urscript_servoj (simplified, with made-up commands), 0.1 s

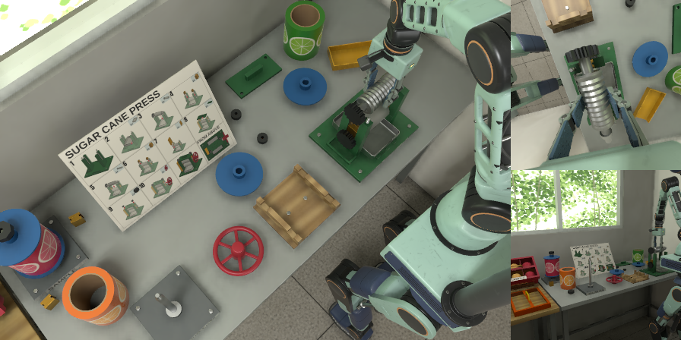R joints -29 19 -52 125 20 46 51, 386 -108 990, -1 0 -100, 100 6 -1, 50. Torso joints 386. Base. Camera 73 539 1982, 32 -25 -91, -64 -77 -1
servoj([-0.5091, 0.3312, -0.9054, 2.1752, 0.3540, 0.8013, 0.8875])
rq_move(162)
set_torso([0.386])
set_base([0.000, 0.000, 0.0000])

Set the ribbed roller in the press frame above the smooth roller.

servoj([-0.5209, 0.3132, -0.9170, 2.1762, 0.3381, 0.8090, 0.8991])
rq_move(177)
